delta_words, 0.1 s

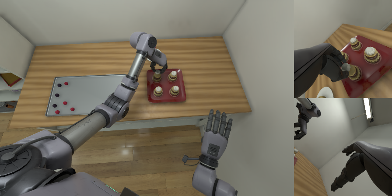R 272 521 91, 44 43 79, -7 -86 51, 96, tips 15 -12 123, 26 105 124, 5 106 125, -16 106 122, -40 102 103. L 67 624 418, 0 100 0, -99 0 13, 23, tips 15 -26 124, 22 -65 126, 5 -63 125, -12 -41 61, -27 -38 55. Base. Camera 1524, 0 93 36, 100 0 0

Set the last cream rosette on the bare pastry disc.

R right 0 tipaway 0i500500500m500500500r500500500 L down 6 tipaway 1 close 15t501495499i500503500m500501500r500500501l500500500 B500500500
